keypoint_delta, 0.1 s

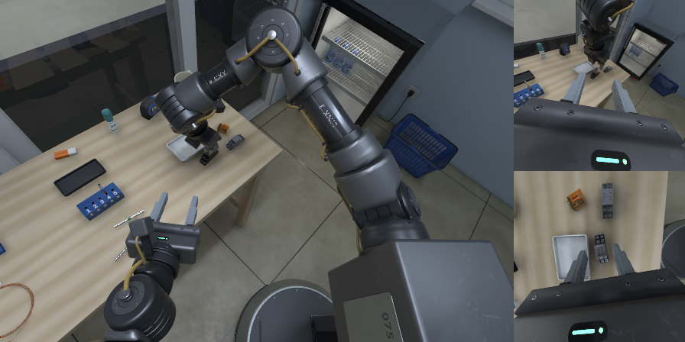R -48 703 511, 21 92 32, 83 0 -55, 46. L -79 508 220, 7 34 94, 100 0 -8, 48. Camera 790, 13 85 51, 99 -15 0

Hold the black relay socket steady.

R501528498500501501500501501 L500500500
